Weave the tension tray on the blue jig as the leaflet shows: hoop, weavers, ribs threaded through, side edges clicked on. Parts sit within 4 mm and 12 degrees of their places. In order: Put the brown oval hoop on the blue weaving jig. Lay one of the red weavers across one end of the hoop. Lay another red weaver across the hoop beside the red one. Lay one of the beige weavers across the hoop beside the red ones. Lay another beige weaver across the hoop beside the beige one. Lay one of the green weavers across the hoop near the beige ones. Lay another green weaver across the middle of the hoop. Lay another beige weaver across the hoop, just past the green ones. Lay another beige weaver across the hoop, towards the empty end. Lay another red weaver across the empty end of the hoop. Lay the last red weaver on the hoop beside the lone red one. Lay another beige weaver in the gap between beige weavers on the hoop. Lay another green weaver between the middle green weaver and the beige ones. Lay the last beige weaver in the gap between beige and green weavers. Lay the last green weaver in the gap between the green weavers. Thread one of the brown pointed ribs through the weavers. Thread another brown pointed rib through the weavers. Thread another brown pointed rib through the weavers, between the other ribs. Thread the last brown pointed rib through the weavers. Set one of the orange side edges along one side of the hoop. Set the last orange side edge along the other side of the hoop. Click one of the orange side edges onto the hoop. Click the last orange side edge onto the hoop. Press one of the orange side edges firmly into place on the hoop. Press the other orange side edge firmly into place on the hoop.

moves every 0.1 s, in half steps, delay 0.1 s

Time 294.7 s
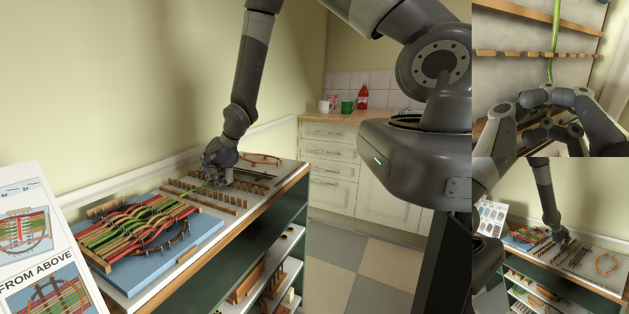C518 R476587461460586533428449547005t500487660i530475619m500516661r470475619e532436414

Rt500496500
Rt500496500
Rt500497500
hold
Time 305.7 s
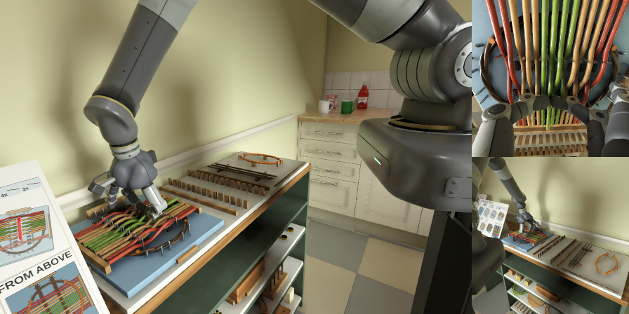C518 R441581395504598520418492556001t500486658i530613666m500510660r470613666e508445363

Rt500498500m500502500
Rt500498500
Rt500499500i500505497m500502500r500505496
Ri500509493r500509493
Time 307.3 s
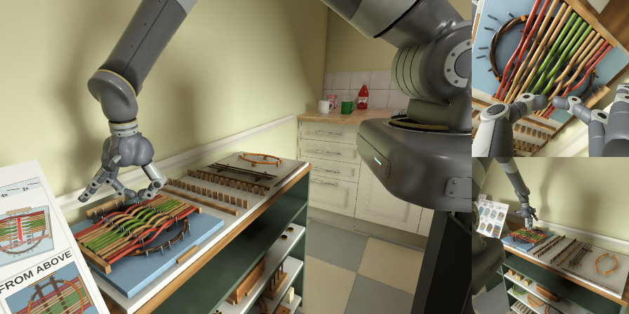C518 R435571397495599512400495501005t500485658i530622659m500513660r470624657e513438375

R468484518491416491500
R468484518491416491500
R472486515493426493500
R478488514495438493500
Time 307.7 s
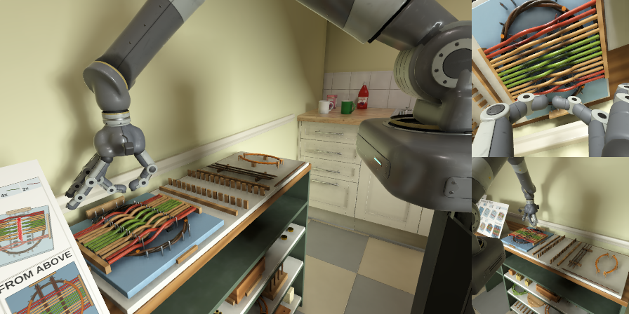C518 R429568401496600504415498447005t500485658i530622659m500513660r470624657e513442389

R483492510498452494500
R487494507498466497500
R494496502499482498500
R498498501
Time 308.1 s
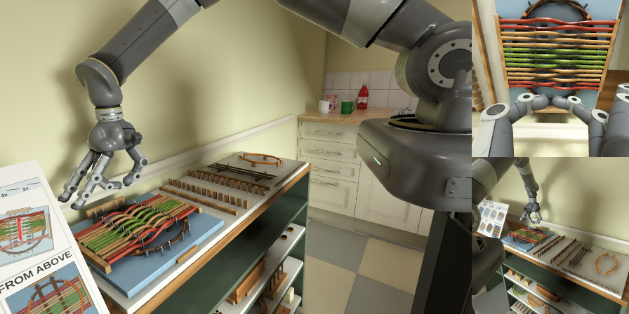C518 R425565403500600500443500418005t500485658i530622659m500513660r470624657e511448394

hold
hold
hold
hold
R512500506t500498500m500502500
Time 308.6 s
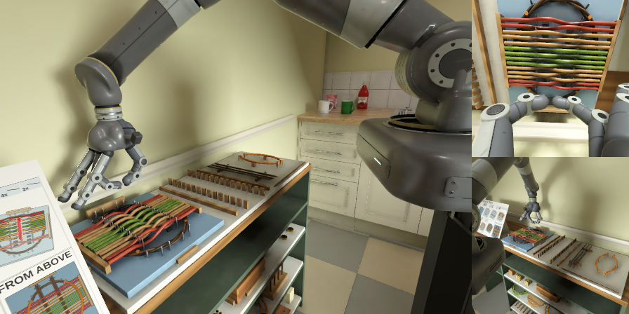C518 R425565403500600500443500418005t500485658i530622659m500513660r470624657e511448394

R523502515498500501500
R539502526495500503500
R554502535495500503500
R569502544495500503500
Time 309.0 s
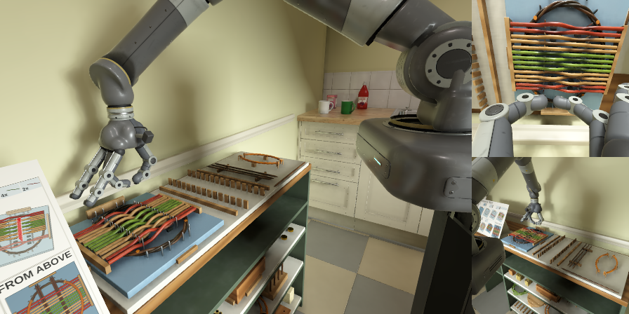C518 R431566407498600498443498418009t500483658i530622659m500515660r470624657e514445397

R578504550494500505500
R584504555491500504500
R587504556491500504500
R587504556493500505500
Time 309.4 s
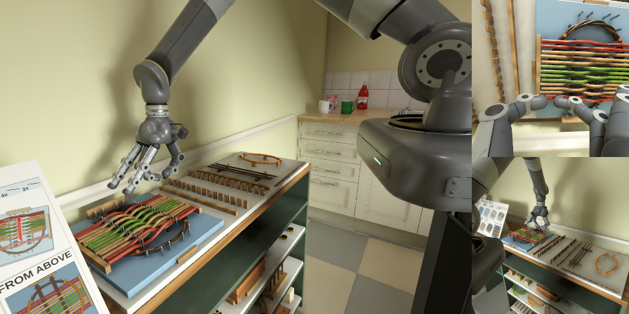C518 R449567418495600493443491418009t500483658i530622659m500515660r470624657e525436406

R587506556492500503500
R585506557491500504500
R585506557492500506500
R587504556493500505500
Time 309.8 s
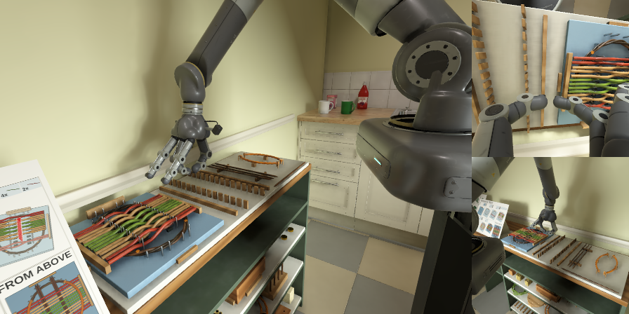C518 R468568431491599487444484419009t500483658i530622659m500515660r470624657e539431416

R586504554492500503500
R585506557491502504500
R585506557491502504500
R587506556492500503500
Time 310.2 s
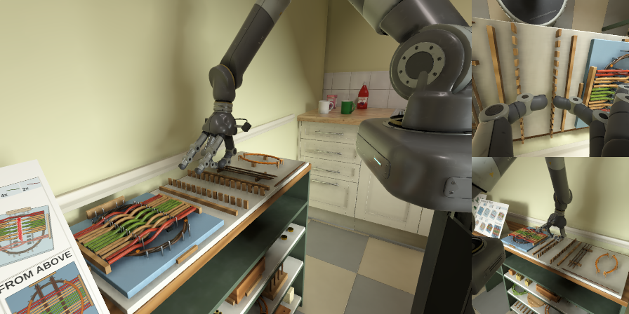C518 R487569443487597482444477420009t500483658i530622659m500515660r470624657e554429425

R586506554493500505500
R586506554494500505500
R587504556491500504500
R587504556491500504500
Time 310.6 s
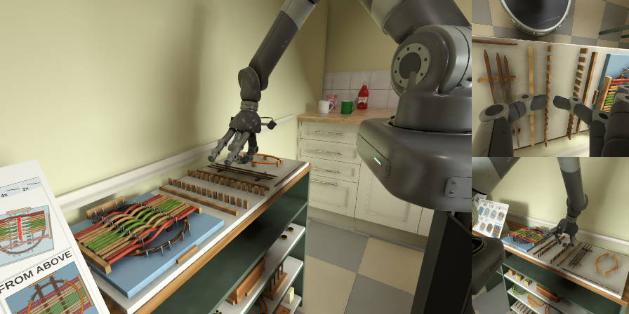C518 R506570455483596476446471421009t500483658i530622659m500515660r470624657e569430433

R584508555493500505500
R582512552493500505500
R574518548492500503500
R552536534
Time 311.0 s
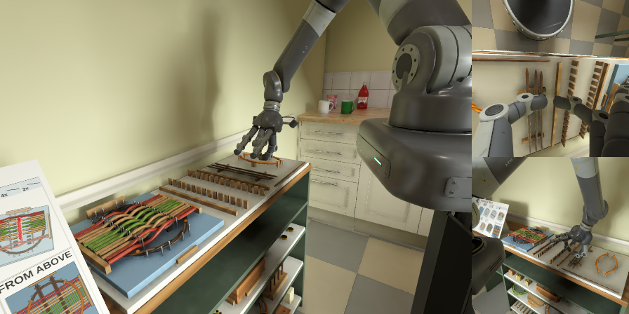C518 R524572467479593471447464423009t500483658i530622659m500515660r470624657e584434439

R527552517498500501500
R509548506
R502534503
R500518500
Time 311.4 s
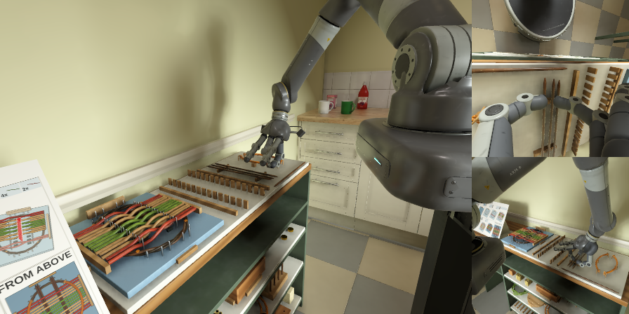C518 R530582471478592469447462424009t500483658i530622659m500515660r470624657e588441445

hold
hold
R500498500
hold
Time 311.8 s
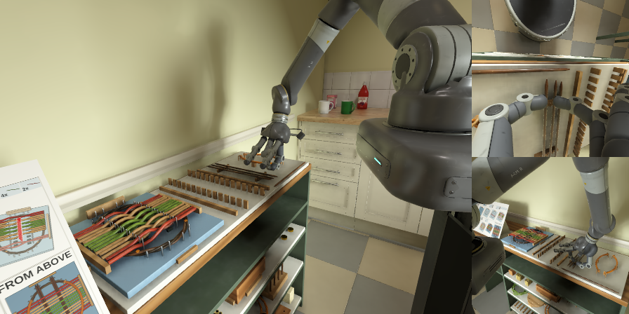C518 R530583471478593469447462424009t500483658i530622659m500515660r470624657e588443446

hold
R502512499
R502524499
R502528499
R500524500
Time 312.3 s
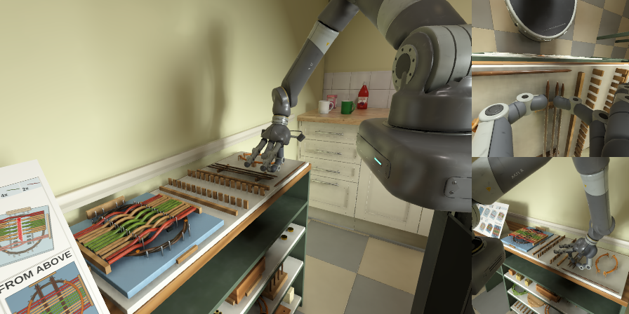C518 R530585470479593469447462424009t500483658i530622659m500515660r470624657e587444447

R500514500
R500504500
hold
hold
Rt500505500i500503498m500496500
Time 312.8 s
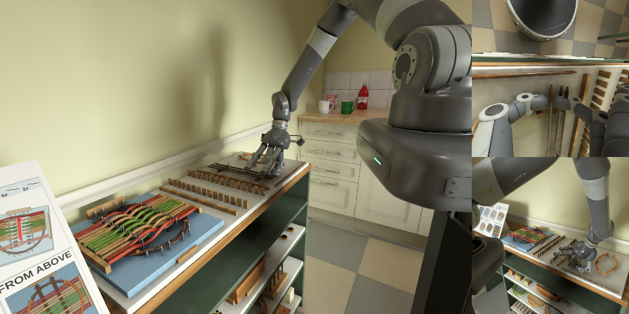C518 R530589470478593469447462424009t500483658i530622659m500515660r470624657e587447449

Rm500495500
Rt500505500m500495500
Rt500504500m500495500
Rt500499500m500499500
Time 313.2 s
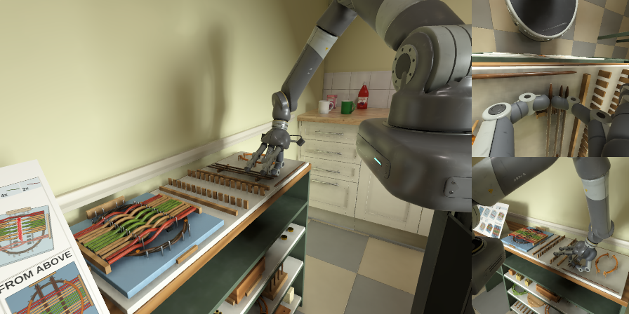C518 R530589470478593469447462424001t500487658i530624657m500511660r470624657e587447449

Rt500501498i500498502m500495497r500498502
Ri500494505m500495496r500495505
Rt500504498i500493506m500494497r500494505
R500498500i500492506m500494497r500495504
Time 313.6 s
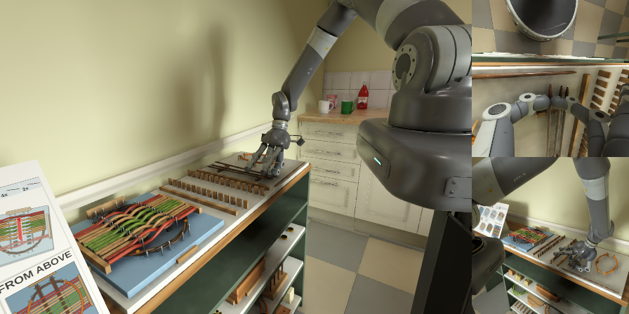C518 R530589470478593469447462424000t500487658i530622659m500510660r470623659e587447449

R500488500t500505498i500492506m500493497r500495504
R500476500i500492506m500492496r500494505
R500462500t500505497i500492505m500491495r500493505
R499452496t500506496i500493504m500490494r500496503
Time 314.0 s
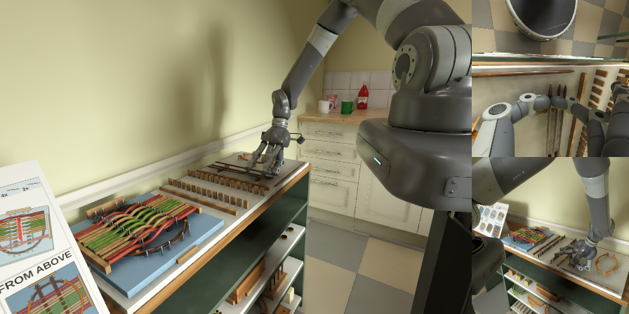C518 R530587470478593469447462424000t500487658i530614665m500510660r470617664e587445448

R492444481t500507496i500494503
R483444463502500499500i500495503m500489493r500497502
R474462440504500495500i500495503m500488493
R463484421505500497500t500508495i500494503m500487492r500496503
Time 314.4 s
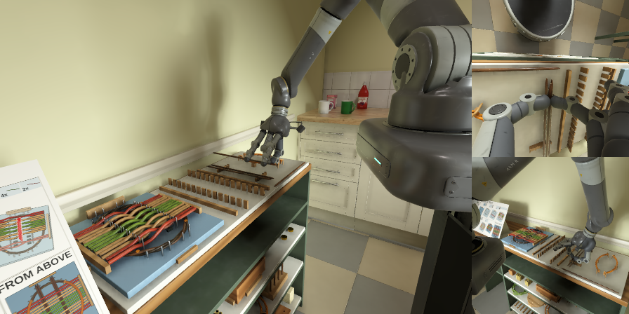C518 R529577468478593470447463424000t500487658i530605671m500510660r470612667e588436441

R457496410505500497500i500495503r500495503
R458498407505500497500i500495503m500486492r500497502
R458498404507500495500
R458500404507500495500i500497501r500498501
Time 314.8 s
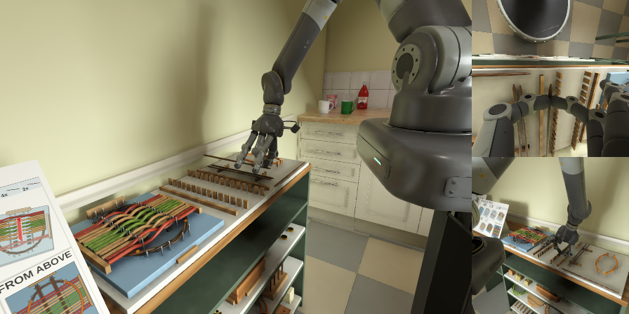C518 R521573450481595474446468422000t500487658i530599674m500510660r470606671e580427432

R457500405505500497500
R457500405505498497500
R458498407507498495500i500499500r500498501
R457498405507500495500
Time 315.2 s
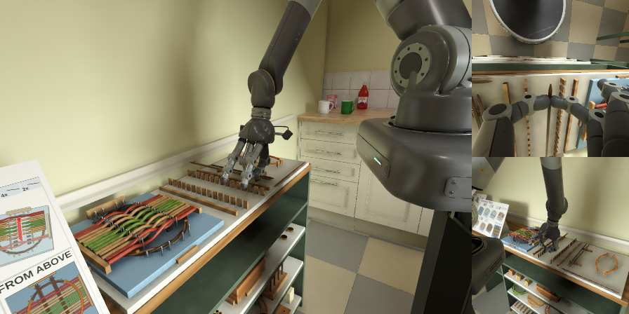C518 R510573427485597479445474421000t500487658i530595676m500510661r470604673e568422422

R457500405505500497500r500497501
R458500404505500497500
R457498405505500497500r500497501
R460500403505500497500r500496502
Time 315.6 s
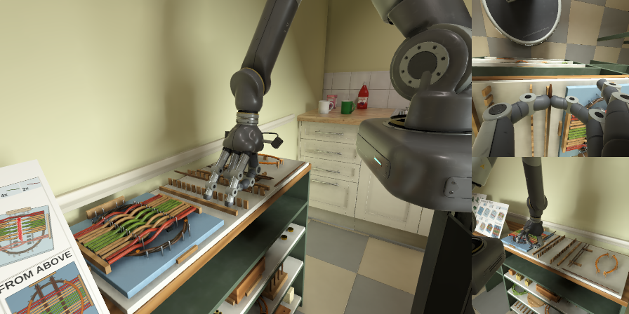C518 R501573406489598484444480420000t500487658i530594676m500509661r470600674e555418410

R469500402505500497500
R482502400505500497500r500496502
R497502399
R508504398
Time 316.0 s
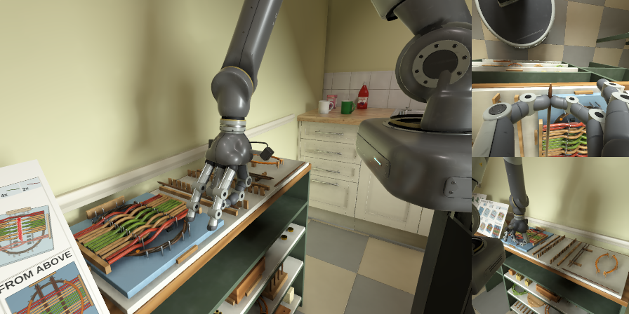C518 R494573384492599488443485419000t500487658i530594676m500509661r470597676e544417394

R518504398500498500500
R525506401
R527504404500500500500
R528504409
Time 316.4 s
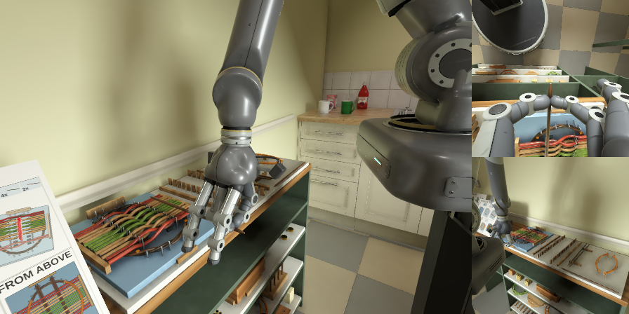C518 R498574361492599489443486419000t500487658i530594676m500509661r470595676e541415380

R529504410
R529506413
R526508423
R520512439
